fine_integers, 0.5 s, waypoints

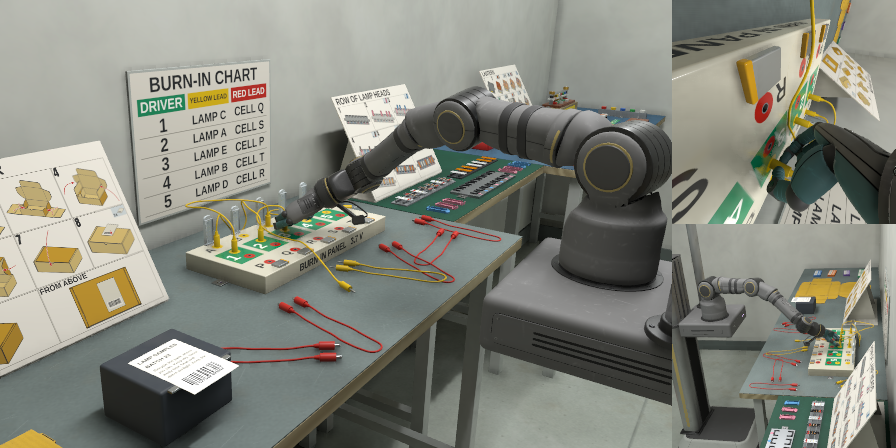R 730 -115 46, 77 -26 -59, 27 96 -7, 1, tips 15 29 91, 15 47 93, 5 38 53. Base. Camera -75 938 499, 51 -80 -32, -84 -54 2
73017,-11499,4649,2639,21904,-2286,120,1548,2861,9121,1531,4680,9281,544,3801,5253,0,0,0

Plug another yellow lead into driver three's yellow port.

72930,-11512,4675,2635,21912,-2295,619,1531,2432,9134,1463,5054,9337,545,3807,5250,1,3,0
